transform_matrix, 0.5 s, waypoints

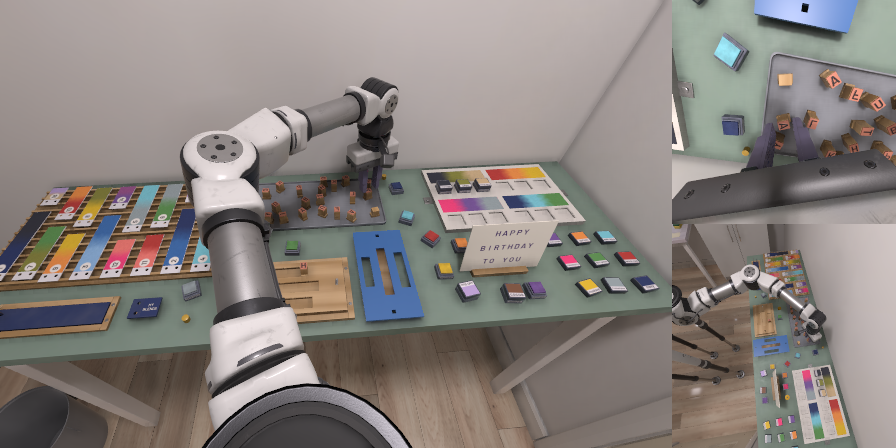R 814 -230 54, 0 0 -100, -26 97 0, 25. Base. Head -13 48. Camera 247 -17 571, 65 -15 -74, -22 -98 0
matrix: -0.967 -0.256 0.002 0.814 -0.256 0.967 -0.003 -0.230 -0.001 -0.004 -1.000 0.054; gripper: 0.025
base: 0.000 0.000 0.000
head: -0.221 0.836

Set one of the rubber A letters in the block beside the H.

matrix: -0.967 -0.256 0.002 0.814 -0.256 0.967 -0.003 -0.231 -0.001 -0.003 -1.000 0.032
